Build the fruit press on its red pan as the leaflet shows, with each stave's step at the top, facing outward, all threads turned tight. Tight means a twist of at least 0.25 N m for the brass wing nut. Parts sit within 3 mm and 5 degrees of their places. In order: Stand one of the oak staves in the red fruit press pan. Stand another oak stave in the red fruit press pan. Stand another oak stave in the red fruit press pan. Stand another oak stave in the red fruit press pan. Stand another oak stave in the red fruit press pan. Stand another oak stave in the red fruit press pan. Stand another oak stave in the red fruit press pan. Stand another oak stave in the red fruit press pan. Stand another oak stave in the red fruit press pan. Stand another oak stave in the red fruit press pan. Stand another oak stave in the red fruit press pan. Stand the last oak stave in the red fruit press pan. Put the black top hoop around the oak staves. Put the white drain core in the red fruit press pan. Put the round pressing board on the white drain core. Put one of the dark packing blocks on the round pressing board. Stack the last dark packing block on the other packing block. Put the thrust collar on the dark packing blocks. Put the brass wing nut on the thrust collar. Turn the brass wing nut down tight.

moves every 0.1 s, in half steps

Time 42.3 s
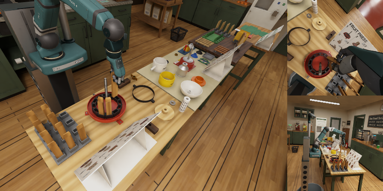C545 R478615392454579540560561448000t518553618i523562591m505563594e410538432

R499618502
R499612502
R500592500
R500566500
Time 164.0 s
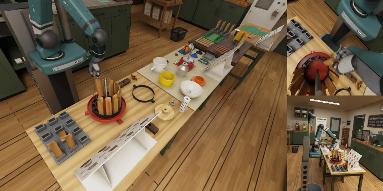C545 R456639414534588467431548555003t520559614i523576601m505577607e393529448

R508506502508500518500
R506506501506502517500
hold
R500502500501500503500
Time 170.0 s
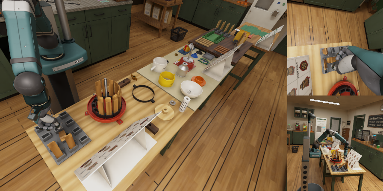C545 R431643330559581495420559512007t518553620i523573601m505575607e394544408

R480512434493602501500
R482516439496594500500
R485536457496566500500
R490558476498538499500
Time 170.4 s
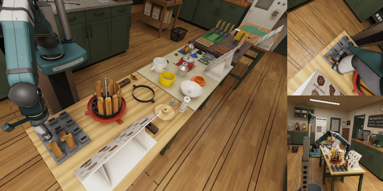C545 R427649318546580462438560551007t518553620i523573601m505575607e395550401

R496564491
R499552497
R500530500500500500500
hold
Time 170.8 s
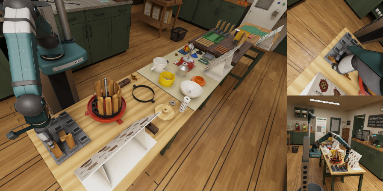C545 R427658317545580460440560553007t518553620i523573601m505575607e396554397

hold
hold
Rt502509494
hold
hold
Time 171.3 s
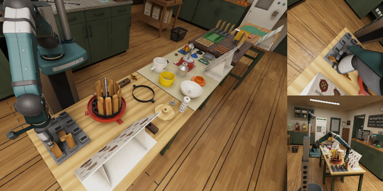C545 R427658317545580460440560553003t519557617i523573601m505576607e396554397

Rt502509493
Rt503513490
Rt503516488
Rt503518487
hold
Rt503517488
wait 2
R500480500
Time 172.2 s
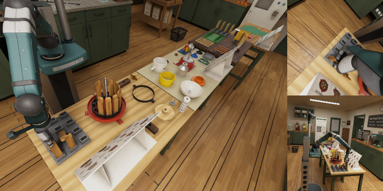C545 R427657317545580460440560553002t519559616i523575600m505578606e396554397

R500454500
R500422500
R502400501
R500380500
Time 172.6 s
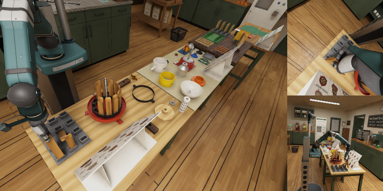C545 R427643317545580460440560553003t519560615i523576601m505578607e394549402

R502368501
R502364508
R505372524500498500500
R509402560500494500500
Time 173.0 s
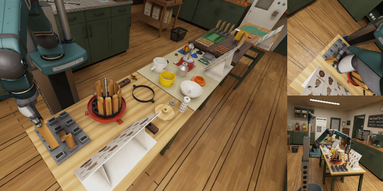C545 R427617319545580460440560553003t519560615i523576601m505578607e392542409

R515440596500492500500
R519486621500488500500
R520518626500486500500
R521536629502484501500
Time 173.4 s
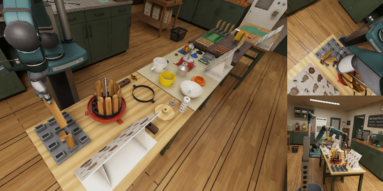C545 R431611342548579463437561548003t519560615i523576601m505578607e388532428

R519538628502482501500
R519538628502480501500
R519538628502480501500
R519538625502478501500
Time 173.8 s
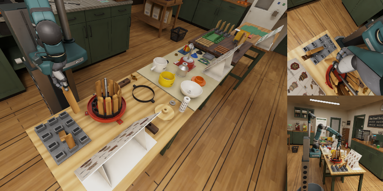C545 R435618365552579469432561540003t519560615i523576601m505578607e382528444

R519540625502474501500
R519540625502472501500
R518540623502470501500
R518540611502472501500
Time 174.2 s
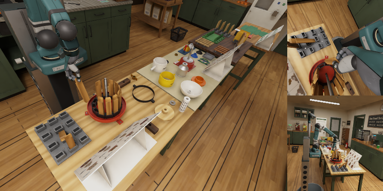C545 R440627394557580480425561526003t519560615i523576601m505578607e376526454

R514544593502474501500
R509550558500482500500
R504552525
R502536505
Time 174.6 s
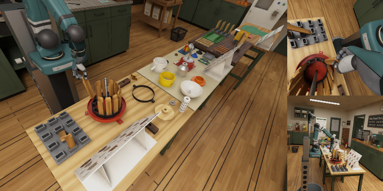C545 R442637407559579487422561516003t519560615i523576601m505578607e375526455

R502514501502498501500
hold
hold
hold
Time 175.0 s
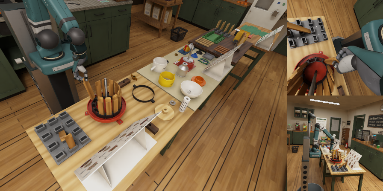C545 R442639408559580488422560516003t519560615i523576601m505578607e377526454

R506508497500496500500
R512514495500492500500
R515518494
R509518496500496500500
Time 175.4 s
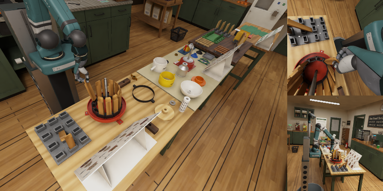C545 R444641407559580490421560513003t519560615i523576601m505578607e380527452

R503518499
R500516500
R500510500
hold
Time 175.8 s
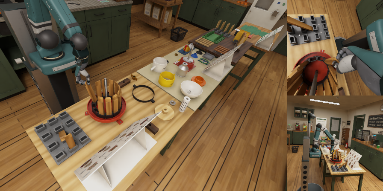C545 R444644407559580491421560513003t519560615i523576601m505578607e382527450

hold
hold
R510500499
R520502497
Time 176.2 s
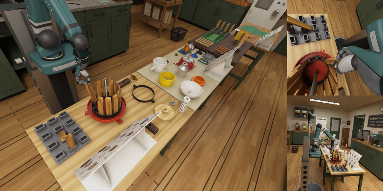C545 R445644407559580491421560513003t519560615i523576601m505578607e382527450

R527506497
R527508497
R525512496
R521516496
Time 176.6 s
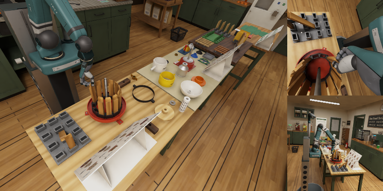C545 R450646406559580491421560513002t519560615i523576601m505578607e387528447

R515518497
R513516498
R507512499
hold
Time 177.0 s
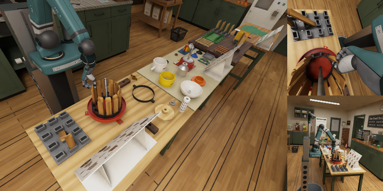C545 R453649406559580491421560513002t519560615i523575600m505578606e391529445

hold
hold
Rt498488506i500499500m500499500
Rt497481509
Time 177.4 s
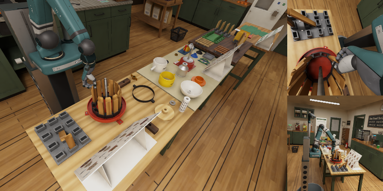C545 R453649406559580491421560513003t519559616i523575601m505578606e391529445

Rt496476509
Rt498492503i500501500m500501500
Rt501506497
Rt502512495
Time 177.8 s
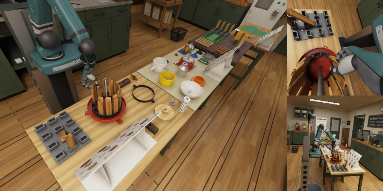C545 R453649406559580491421560513016t517545622i523575601m505578606e391529445

Rt501509496
Rt501505498
hold
hold
Rt498482505
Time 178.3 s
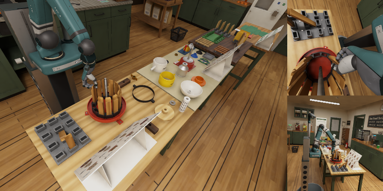C545 R453649406559580491421560513010t518552619i523575601m505578606e391529445

Rt500482505
Rt500482504
Rt499483502
Rt498484501
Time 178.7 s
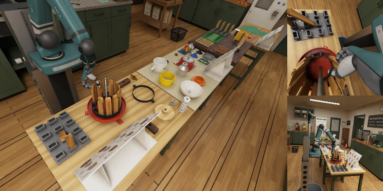C545 R453649406559580491421560513034t517528625i523575601m505578606e391529445

Rt498484500
hold
hold
Rt500497500
hold
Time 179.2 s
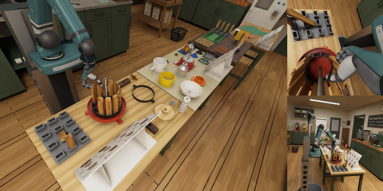C545 R453649406559580491421560513047t515515625i523575601m505578606e391529445

hold
R500476500
R498452499500498500500
R496440495499486497500
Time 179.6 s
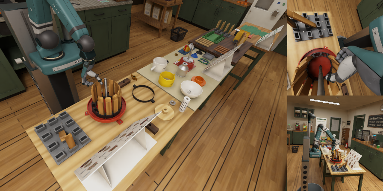C545 R453643406560580491421560512047t515515625i523575601m505578606e388528447

R492448491498472496500
R486472485494450494500
R480498479491432492500
R474516474488420493500
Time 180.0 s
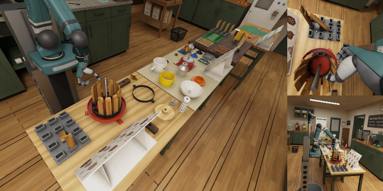C545 R449639403563577511426563478047t515515625i523575601m505578606e382527450

R470520472484416496500
R467520470481414496500
R466520467479414500500
R463522463478416502500
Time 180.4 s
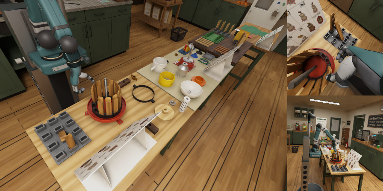C545 R443643398549580536455558433047t515515625i523575601m505578606e381527449

R463522460476416505500
R462522458475414507500
R461522455473414510500
R461522451472414514500
